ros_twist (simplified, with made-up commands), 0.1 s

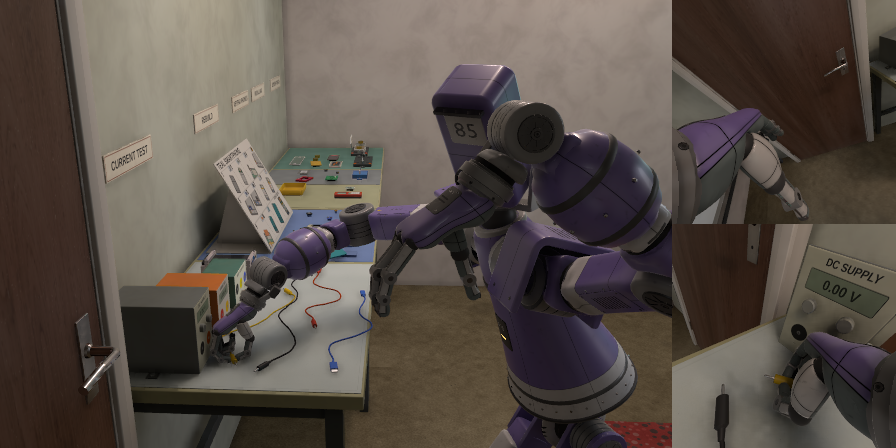R 603 -214 924, -3 29 -96, 100 10 0, 1, tips 18 34 106, 19 57 107, 7 43 68, -10 41 59. L 367 456 1353, 0 0 -100, -100 0 0, 96, tips 15 12 123, 21 -106 124, 4 -106 125, -13 -107 122. Base. Camera 599 1145 1667, -17 -94 -29, -98 18 -2

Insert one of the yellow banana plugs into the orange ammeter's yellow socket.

right_twist: {linear: {x: 0.000, y: -0.001, z: 0.037}, angular: {x: 0.00, y: 0.00, z: 0.00}}
right_gripper: {position: 0.000}
right_thumb: {thumb_x: 0.000, thumb_y: 0.000, thumb_z: 0.000}
right_index: {index_x: 0.000, index_y: 0.000, index_z: 0.000}
right_middle: {middle_x: 0.000, middle_y: 0.000, middle_z: -0.019}
right_ring: {ring_x: 0.000, ring_y: 0.010, ring_z: -0.019}
left_twist: {linear: {x: 0.000, y: 0.000, z: 0.000}, angular: {x: 0.00, y: 0.00, z: 0.00}}
left_gripper: {position: 0.096}
left_thumb: {thumb_x: 0.000, thumb_y: 0.000, thumb_z: 0.000}
left_index: {index_x: 0.000, index_y: 0.000, index_z: 0.000}
left_middle: {middle_x: 0.000, middle_y: 0.000, middle_z: 0.000}
left_ring: {ring_x: 0.000, ring_y: 0.000, ring_z: 0.000}
cmd_vel: {linear: {x: 0.000, y: 0.000}, angular: {z: 0.00}}
